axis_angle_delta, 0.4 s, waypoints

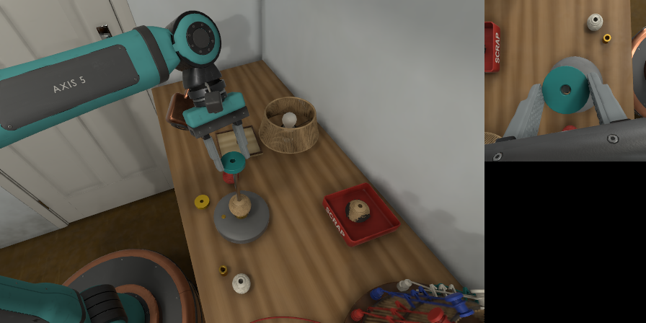R 508 163 1051, 19 -43 -88, -92 -40 0, 50. Camera 518 -183 1441, 2 65 -76, 99 -12 -7

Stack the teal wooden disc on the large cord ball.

position: 0.0 0.0 -8.4; gripper: 4.5
